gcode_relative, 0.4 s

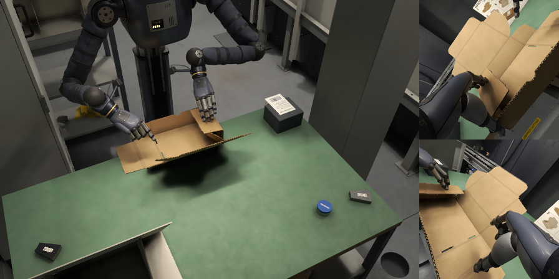R 516 -252 109, 7 30 -95, 82 52 22, 64, tips 15 -7 124, 15 101 125, 6 44 74, -10 40 66, -21 39 60. L 469 20 80, 27 9 -96, -92 33 -23, 96, tips 15 12 123, 21 -106 124, 4 -107 125, -12 -107 122, -28 -104 102. Base. Camera 1567 -478 1150, -63 30 -71, 43 90 0

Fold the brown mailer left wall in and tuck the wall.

T1 G91 G1 X4.0 Y-33.4 Z-0.7 A9.0 B6.7 C-10.2 S63.9
